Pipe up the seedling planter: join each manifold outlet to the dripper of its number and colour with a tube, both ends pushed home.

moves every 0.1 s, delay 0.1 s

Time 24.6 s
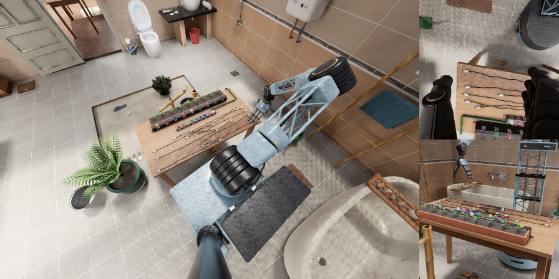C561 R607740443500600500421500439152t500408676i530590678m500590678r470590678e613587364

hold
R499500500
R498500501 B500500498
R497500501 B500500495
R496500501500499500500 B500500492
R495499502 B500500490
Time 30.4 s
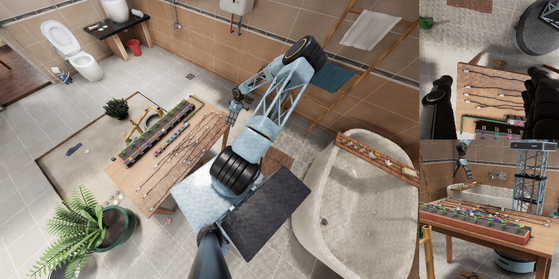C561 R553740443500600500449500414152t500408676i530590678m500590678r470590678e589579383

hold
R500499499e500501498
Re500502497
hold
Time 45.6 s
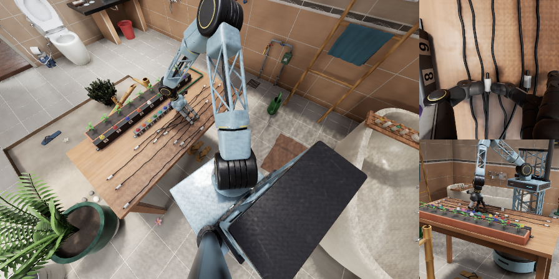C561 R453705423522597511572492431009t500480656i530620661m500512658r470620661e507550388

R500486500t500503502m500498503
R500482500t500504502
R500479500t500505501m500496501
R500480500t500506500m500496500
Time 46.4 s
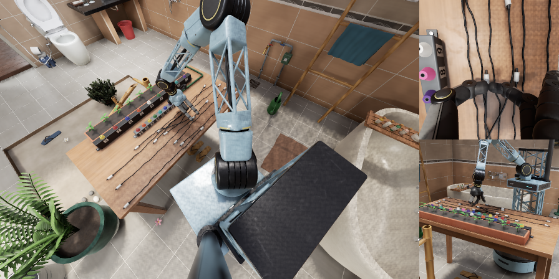C561 R453694423522597511572492431000t500488659i530619662m500508661r470619662e510543383

Rt500503497i500493505m500492496r500493505
R501503499t500501498i500493505m500496498r500493505
R502512498t500500499i500495504r500495504
R503519498i500495503m500498498r500495503e499511509
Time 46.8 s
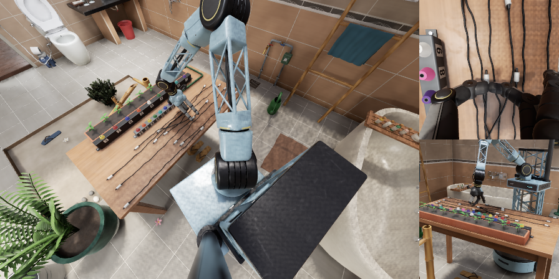C561 R453695423522597511572492431000t500488658i530614666m500507660r470614666e510543383

R502521499i500497502r500497502
R501518499t500501499i500499500r500499500
R500513499i500499500r500499500
R499508500
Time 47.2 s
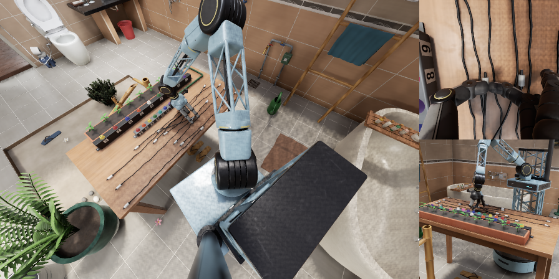C561 R454703423522597511572491431000t500488657i530611667m500507660r470611667e509548387

Rt500505497i500501500m500489494r500501500
R500504499t500513492i500500501m500476483r500500501
Rt500520486i500495503m500467471r500495503
Rt500519488i500495503m500469474r500495503
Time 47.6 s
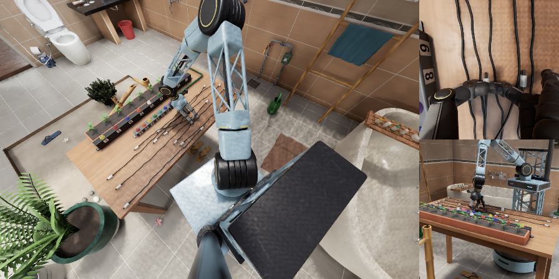C561 R453704423522597511572492431000t500489655i530611668m500506658r470611668e508549387

Rt500519488i500495503r500495503
Rt500517489m500471477
R501503500t500503497i500505497m500488490r500505497
R501504500500499500500t500484503i500514490m500515501r500513490
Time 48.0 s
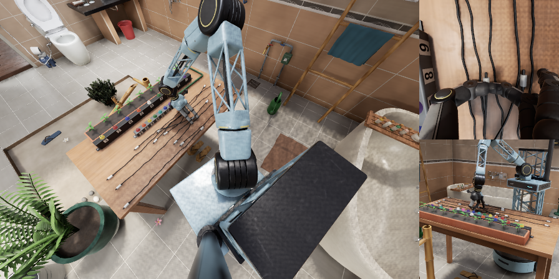C561 R453704423522597511572492431000t500490654i530606671m500506658r470607670e508549387

Rt500474504i500515489m500529503r500514489
R501502499500500500500t500476504i500513490r500513490
Rt500477504i500508493
Rt500481504
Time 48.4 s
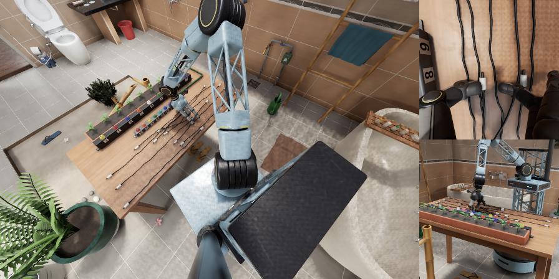C561 R454704423521597511572492431037t500470656i530622659m500530660r470623658e508549387

Rt500493502
R499497500t500500501i500504496
R500494500i500505496
R500489500t500503500
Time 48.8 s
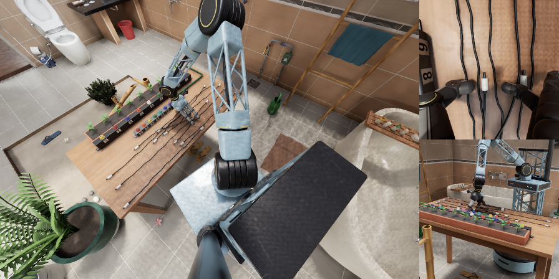C561 R454704422521597511572492431051t500461658i530621660m500534660r470624658e508549387

R500484500t500502500
R500480500i500501499
R500480500
R500484500
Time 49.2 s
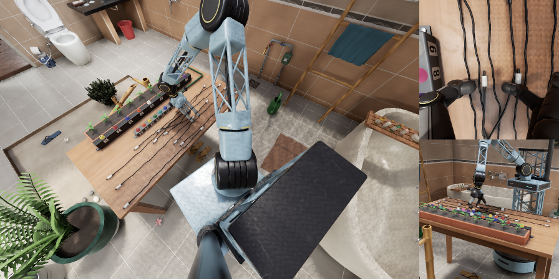C561 R454697422521597511572492431048t500463658i530625656m500534660r470624658e510545385

R500492500
hold
hold
R500500500
hold
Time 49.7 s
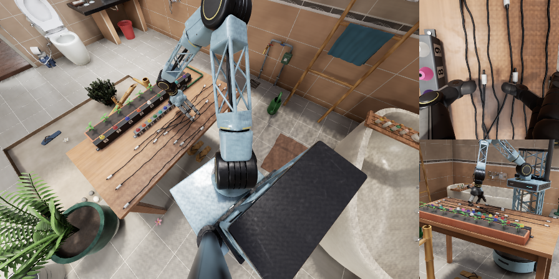C561 R454694422521597511572492431048t500463658i530625656m500534660r470624658e511543383

hold
R499506501500493500500t500502500m500498500
R498512502500486500500t500506500m500494500
R498516503499483500500t500509500m500491500
R498516503500484500500t500509500m500495500e502511509
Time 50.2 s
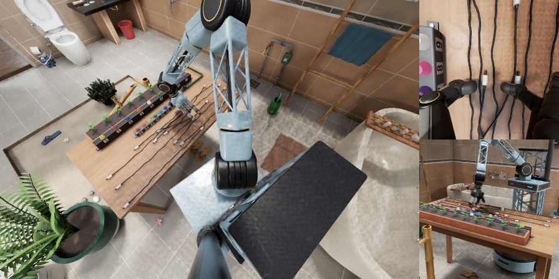C561 R453698423520597513580492441042t500466658i530625656m500531660r470624658e511544384

R499515501500490500500t500505500m500495500
R500514499t500503500m500497500
R502508498t500499499i500499501m500496498
R505503496t500506497i500496504m500487494r500497502
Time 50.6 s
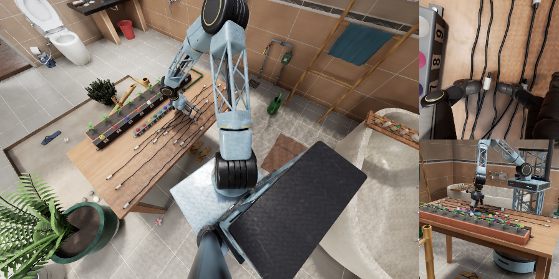C561 R453704423518597515587491451030t500472658i530625656m500525660r470624658e511548387

R505500497t500501500i500499500m500499500r500501499
Rt500503499i500499501m500496499r500500499
R498502502t500499501i500503497m500506503r500505496
R496504503t500499501r500505496
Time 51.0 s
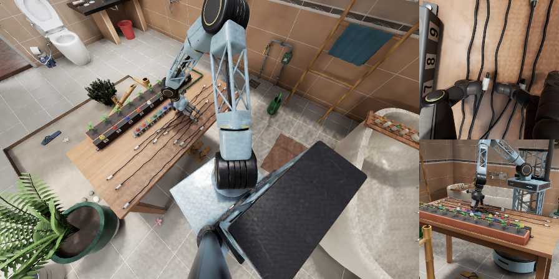C561 R454704423518597515587491451022t500475657i530621660m500520658r470621661e511548387

R497505502i500503497
R499505501i500503497r500503497
R500504500
Ri500504496
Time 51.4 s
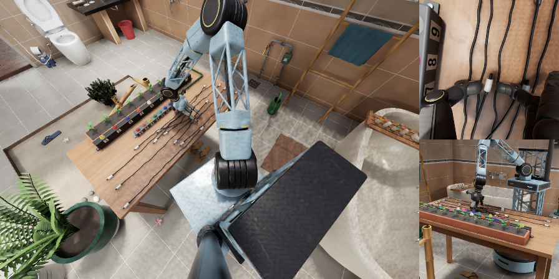C561 R453706424518597515587491451026t500475657i530622660m500524660r470625657e510549388

Rt500499502
hold
Rt500500502i500503497m500499500
Rt500503502m500495501
Rm500495500
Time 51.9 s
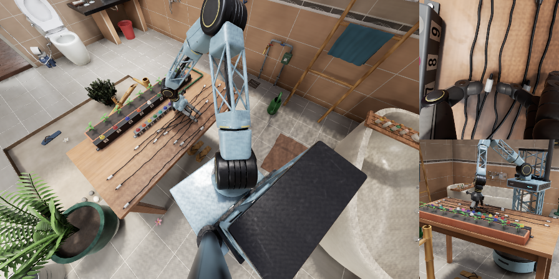C561 R453706424518597515587492451025t500475656i530622660m500524660r470625657e510549388

Rt500498501i500503497m500495500
Rm500495500
Rt500497501m500495500
Rm500495500
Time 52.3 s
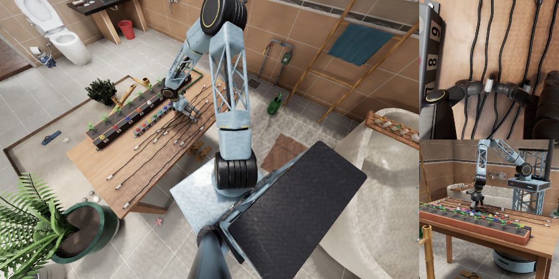C561 R453706424518597515587492451018t500476656i530621660m500517660r470625657e510549388

Rm500495500
Rm500495500
Rm500495500
Rm500495500
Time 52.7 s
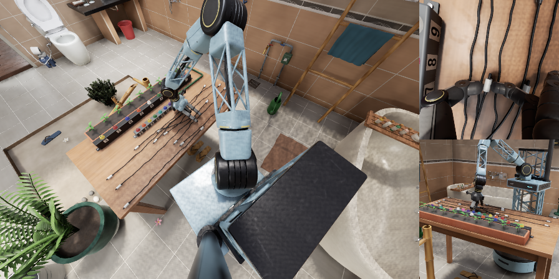C561 R453706424518597515587492451013t500476656i530621661m500512660r470625657e510549388

Rm500495500
Rm500495500
Rm500495500
Rt500506500i500503497m500492495r500498501
